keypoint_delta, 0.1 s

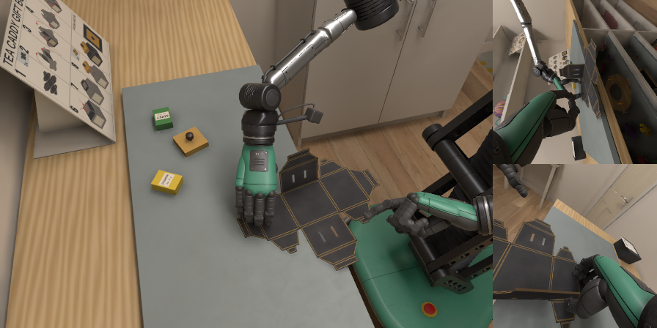R 24 707 473, 0 100 -2, -5 -2 -100, 43, tips 15 23 123, 21 82 125, 4 80 125, -12 78 122, -28 81 110. L 237 639 347, -68 62 -39, 57 13 -81, 0, tips 33 -78 94, 29 -109 121, 5 -40 64, -10 -37 59, -22 -37 55. Base. Camera 742, -1 77 63, 100 2 0

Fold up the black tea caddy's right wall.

R500512504502500524500501482t500478502i500498501m500502500l500500500 L504519507504498493502499492t500500500i500500500m500500501r500500500l501500499 B500500500
